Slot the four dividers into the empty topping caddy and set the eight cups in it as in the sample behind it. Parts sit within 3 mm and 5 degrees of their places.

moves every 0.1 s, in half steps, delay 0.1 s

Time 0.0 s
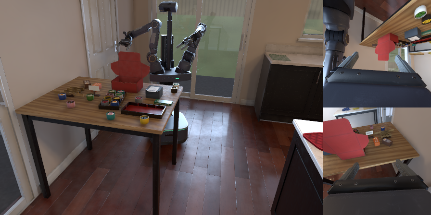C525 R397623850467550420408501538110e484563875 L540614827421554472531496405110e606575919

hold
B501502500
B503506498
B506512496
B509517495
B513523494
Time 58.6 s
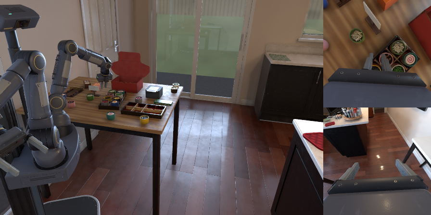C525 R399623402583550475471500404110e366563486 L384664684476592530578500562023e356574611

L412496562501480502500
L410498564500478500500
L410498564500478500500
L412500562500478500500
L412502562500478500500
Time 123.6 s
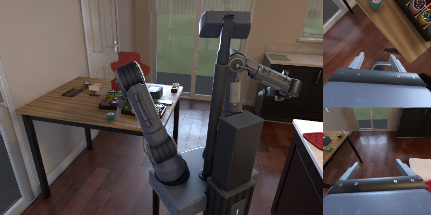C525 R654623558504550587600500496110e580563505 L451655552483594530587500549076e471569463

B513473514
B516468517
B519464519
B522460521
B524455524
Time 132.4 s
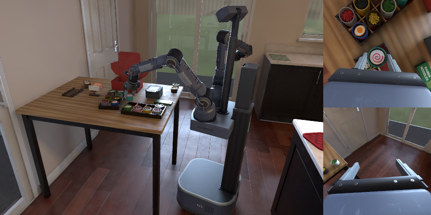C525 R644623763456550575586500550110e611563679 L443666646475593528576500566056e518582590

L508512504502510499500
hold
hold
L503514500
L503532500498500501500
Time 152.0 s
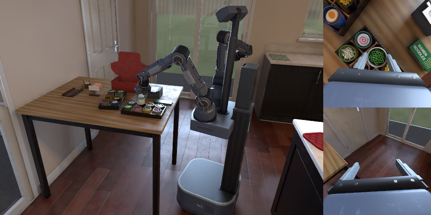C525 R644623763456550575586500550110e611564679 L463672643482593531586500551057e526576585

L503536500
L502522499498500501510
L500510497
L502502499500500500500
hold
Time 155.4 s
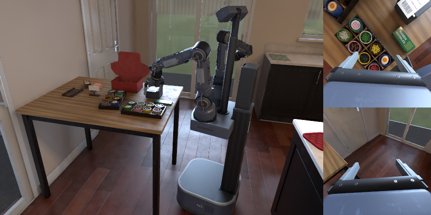C525 R645623763456550575586500550110e611564679 L484654635481593531586500552110e554568575

done
